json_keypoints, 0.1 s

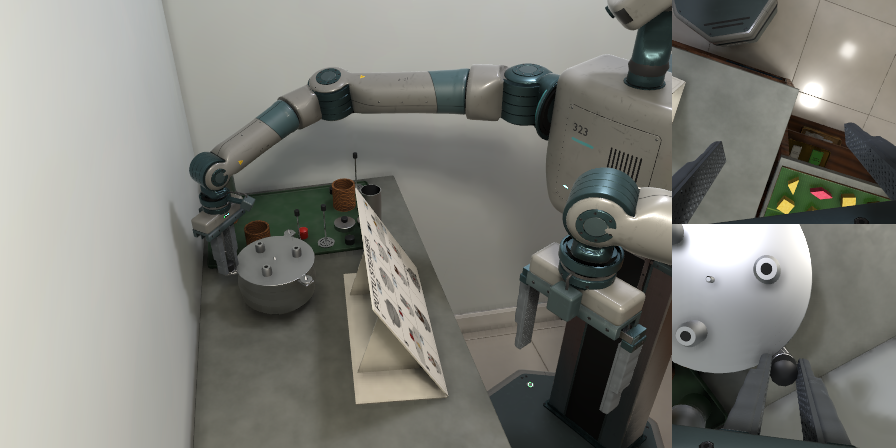R 683 -564 128, 1 0 -100, 91 41 1, 27. L 548 251 398, 0 0 -100, 0 100 0, 128. Base. Camera 1094 558 1050, -44 -69 -58, -82 57 -5
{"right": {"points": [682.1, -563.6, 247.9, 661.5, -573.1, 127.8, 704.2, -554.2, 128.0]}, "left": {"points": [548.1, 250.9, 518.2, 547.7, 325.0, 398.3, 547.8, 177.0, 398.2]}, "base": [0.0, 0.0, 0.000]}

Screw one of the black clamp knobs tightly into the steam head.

{"right": {"points": [681.4, -563.5, 247.4, 672.2, -565.5, 127.4, 691.8, -561.7, 127.5]}, "left": {"points": [547.9, 250.6, 518.4, 547.6, 324.6, 398.5, 547.6, 176.6, 398.4]}, "base": [-0.1, 0.0, 0.000]}
